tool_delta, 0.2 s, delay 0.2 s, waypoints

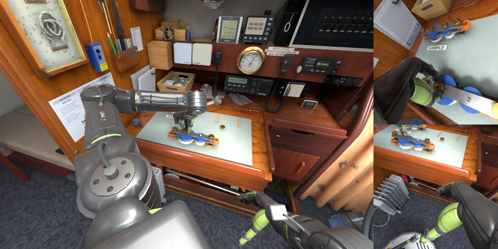R 155 464 165, -51 86 5, 29 12 95, 96, tips 15 -12 123, 21 106 124, 4 106 125, -13 107 122, -28 104 102. L -1 449 533, -1 100 0, 45 0 -89, 18, tips 15 -29 124, 24 -61 125, 6 -63 125, -10 -43 56, -22 -42 51. Base. Head 59 38. Camera 527, 0 62 78, 100 0 0

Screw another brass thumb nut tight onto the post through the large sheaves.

R500500500500500501500 L500500506500500500485t501491497i500504498m500504498r500500500l501501501 B500500500
